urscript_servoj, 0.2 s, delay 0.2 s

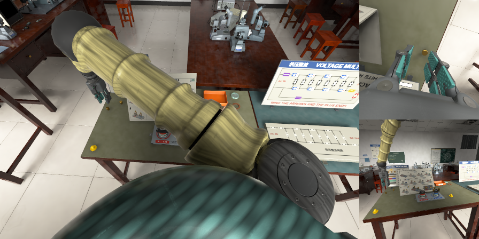R joints 105 -15 -12 59 20 -49 41, 942 -105 106, -2 -1 -100, 69 73 -2, 37. Torso joints 808. Base. Head -38 54. Camera 108 -45 833, 47 -36 -81, -62 -79 0
servoj([1.8267, -0.2542, -0.2016, 1.0250, 0.3409, -0.8528, 0.7192])
rq_move(171)
set_torso([0.808])
set_base([0.000, 0.000, 0.0000])
set_head([-0.6633, 0.9365])

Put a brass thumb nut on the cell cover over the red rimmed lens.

servoj([1.7078, -0.2414, -0.2182, 0.8625, 0.3176, -0.8804, 0.7253])
set_base([0.000, 0.000, 0.0001])
